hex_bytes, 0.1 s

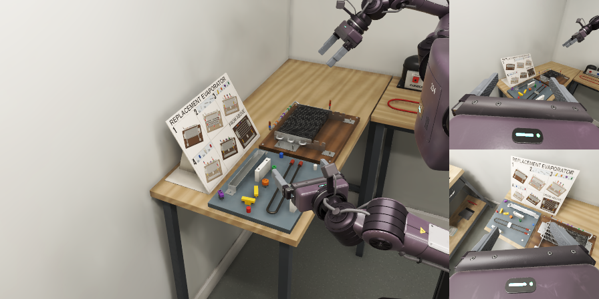R 306 614 1434, -68 73 -8, -4 7 100, 110. L 144 641 857, -29 7 95, 96 2 29, 110. Base. Camera 1045, -3 56 83, 100 5 0

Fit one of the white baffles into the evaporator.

83A8008418508007D00007FE7FD7FC800800800000800800800
